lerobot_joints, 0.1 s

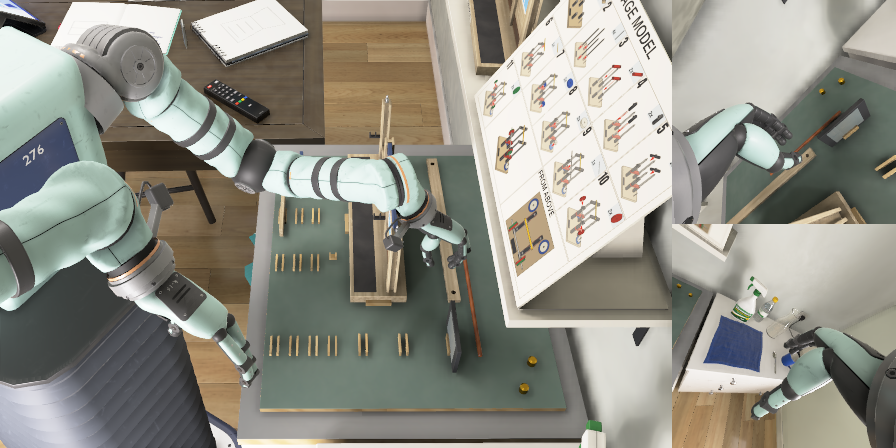R joints 120 55 -88 117 -124 92 -117, 430 -55 454, 0 0 -100, 100 0 0, 81, tips 13 -10 103, 18 89 104, 3 90 105. L joints 22 25 6 97 39 -106 65, 511 399 163, -2 -1 -100, -84 -54 2, 22, tips 13 -22 105, 18 -56 105, 4 -57 105. Torso joints 340. Base. Camera 746 -316 1106, -34 56 -76, 85 53 0
{"right_j1.pos": 120.5, "right_j2.pos": 54.6, "right_j3.pos": -88.3, "right_j4.pos": 117.3, "right_j5.pos": -124.2, "right_j6.pos": 91.5, "right_j7.pos": -116.5, "right_grip.pos": 100, "right_thumb_x.pos": 12.6, "right_thumb_y.pos": -10.3, "right_thumb_z.pos": 103.3, "right_index_x.pos": 17.8, "right_index_y.pos": 89.0, "right_index_z.pos": 104.3, "right_middle_x.pos": 3.4, "right_middle_y.pos": 89.6, "right_middle_z.pos": 105.3, "left_j1.pos": 21.9, "left_j2.pos": 25.4, "left_j3.pos": 6.5, "left_j4.pos": 96.7, "left_j5.pos": 38.5, "left_j6.pos": -105.6, "left_j7.pos": 65.4, "left_grip.pos": 27, "left_thumb_x.pos": 12.9, "left_thumb_y.pos": -22.3, "left_thumb_z.pos": 104.6, "left_index_x.pos": 17.5, "left_index_y.pos": -56.5, "left_index_z.pos": 105.1, "left_middle_x.pos": 3.9, "left_middle_y.pos": -56.9, "left_middle_z.pos": 105.4, "t1.pos": 339.6, "forward.pos": 0.0, "left.pos": 0.0, "turn_left.pos": 0.0}

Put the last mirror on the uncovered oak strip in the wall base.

{"right_j1.pos": 120.4, "right_j2.pos": 54.6, "right_j3.pos": -88.3, "right_j4.pos": 117.3, "right_j5.pos": -124.2, "right_j6.pos": 91.5, "right_j7.pos": -116.6, "right_grip.pos": 100, "right_thumb_x.pos": 12.6, "right_thumb_y.pos": -10.3, "right_thumb_z.pos": 103.3, "right_index_x.pos": 17.8, "right_index_y.pos": 89.0, "right_index_z.pos": 104.3, "right_middle_x.pos": 3.4, "right_middle_y.pos": 89.6, "right_middle_z.pos": 105.3, "left_j1.pos": 25.3, "left_j2.pos": 24.1, "left_j3.pos": 0.9, "left_j4.pos": 87.3, "left_j5.pos": 31.8, "left_j6.pos": -95.4, "left_j7.pos": 64.7, "left_grip.pos": 28, "left_thumb_x.pos": 13.0, "left_thumb_y.pos": -21.7, "left_thumb_z.pos": 104.5, "left_index_x.pos": 17.5, "left_index_y.pos": -56.5, "left_index_z.pos": 105.1, "left_middle_x.pos": 4.0, "left_middle_y.pos": -56.9, "left_middle_z.pos": 105.3, "t1.pos": 339.6, "forward.pos": 0.1, "left.pos": -0.1, "turn_left.pos": 0.0}
